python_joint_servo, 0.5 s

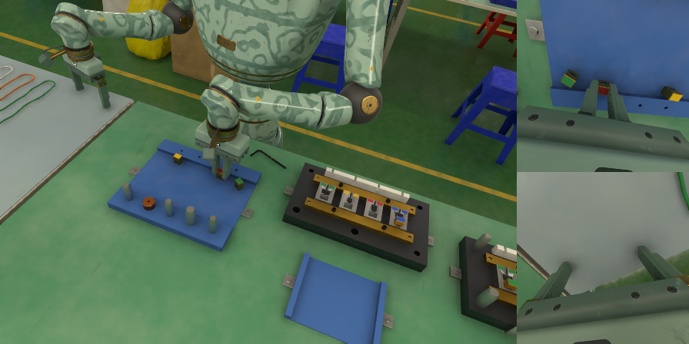R joints 6 -2 14 102 130 131 118, 359 -310 13, 0 0 -100, 0 -100 0, 110. L joints 19 27 -44 106 72 -121 98, 348 165 28, 0 0 -100, 17 -99 0, 17. Torso joints 432. Base. Camera 794 529 644, -59 -35 -73, -60 80 11
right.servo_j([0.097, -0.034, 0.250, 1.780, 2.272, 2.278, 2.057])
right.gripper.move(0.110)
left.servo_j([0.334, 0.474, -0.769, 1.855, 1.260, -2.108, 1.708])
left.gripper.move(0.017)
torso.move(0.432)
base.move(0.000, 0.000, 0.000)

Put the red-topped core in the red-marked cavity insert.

right.servo_j([0.096, -0.034, 0.248, 1.782, 2.271, 2.280, 2.057])
left.servo_j([0.362, 0.557, -0.734, 2.014, 1.465, -2.281, 1.872])
left.gripper.move(0.000)
